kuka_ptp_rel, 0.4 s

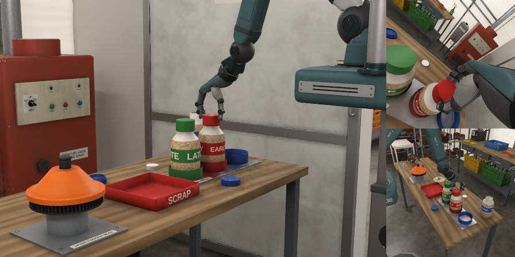R joints 2 36 126 -19 0, 547 0 184, 0 0 -100, 100 -3 0, 58, tips 15 6 124, 24 78 125, 4 79 125. Torso joints 801. Camera -489 1267 430, 65 -74 -17, -75 -66 0

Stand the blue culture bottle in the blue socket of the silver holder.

PTP_REL {A1 1.15, A2 -3.00, A3 -2.90, A4 5.89, A5 0.08}
GRIP(71.4)
SET_thumb({thumb_x 0.1, thumb_y 2.0, thumb_z 1.4})
SET_index({index_x -1.5, index_y 4.8, index_z 0.2})
SET_middle({middle_x 0.1, middle_y 4.1, middle_z 0.3})
